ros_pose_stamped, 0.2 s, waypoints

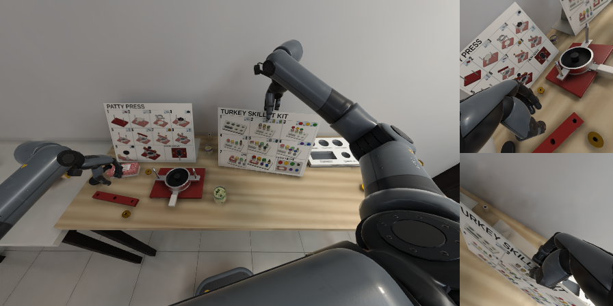R 606 -319 277, -43 19 -88, 81 -35 -47, 0, tips 17 38 123, 24 52 124, 6 51 123, -14 43 56. L 569 337 129, -16 7 -98, -81 56 17, 24, tips 17 -27 123, 25 -67 124, 6 -67 124, -13 -40 66. Base. Camera 127 -21 646, 65 -18 -74, -27 -96 0
right_pose: {position: {x: 0.6062, y: -0.3191, z: 0.2768}, orientation: {x: -0.811, y: -0.533, z: 0.132, w: 0.204}}
right_gripper: {position: 0.0000}
right_thumb: {thumb_x: 0.0168, thumb_y: 0.0381, thumb_z: 0.1225}
right_index: {index_x: 0.0239, index_y: 0.0520, index_z: 0.1236}
right_middle: {middle_x: 0.0056, middle_y: 0.0513, middle_z: 0.1230}
right_ring: {ring_x: -0.0136, ring_y: 0.0429, ring_z: 0.0562}
left_pose: {position: {x: 0.5694, y: 0.3371, z: 0.1292}, orientation: {x: 0.465, y: -0.881, z: -0.068, w: 0.053}}
left_gripper: {position: 0.0236}
left_thumb: {thumb_x: 0.0165, thumb_y: -0.0265, thumb_z: 0.1233}
left_index: {index_x: 0.0253, index_y: -0.0666, index_z: 0.1243}
left_middle: {middle_x: 0.0056, middle_y: -0.0666, middle_z: 0.1240}
left_ring: {ring_x: -0.0131, ring_y: -0.0402, ring_z: 0.0664}
base: {forward: 0.0000, left: 0.0000, turn_left: 0.000}

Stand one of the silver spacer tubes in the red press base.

right_pose: {position: {x: 0.5949, y: -0.3191, z: 0.3037}, orientation: {x: -0.810, y: -0.532, z: 0.134, w: 0.206}}
right_gripper: {position: 0.0006}
right_thumb: {thumb_x: 0.0210, thumb_y: 0.0666, thumb_z: 0.1088}
right_index: {index_x: 0.0229, index_y: 0.0369, index_z: 0.1164}
right_middle: {middle_x: 0.0056, middle_y: 0.0390, middle_z: 0.1160}
right_ring: {ring_x: -0.0134, ring_y: 0.0430, ring_z: 0.0562}
left_pose: {position: {x: 0.5690, y: 0.3375, z: 0.1296}, orientation: {x: 0.465, y: -0.881, z: -0.068, w: 0.053}}
left_gripper: {position: 0.0237}
left_thumb: {thumb_x: 0.0166, thumb_y: -0.0263, thumb_z: 0.1230}
left_index: {index_x: 0.0255, index_y: -0.0666, index_z: 0.1243}
left_middle: {middle_x: 0.0056, middle_y: -0.0661, middle_z: 0.1240}
left_ring: {ring_x: -0.0133, ring_y: -0.0402, ring_z: 0.0665}
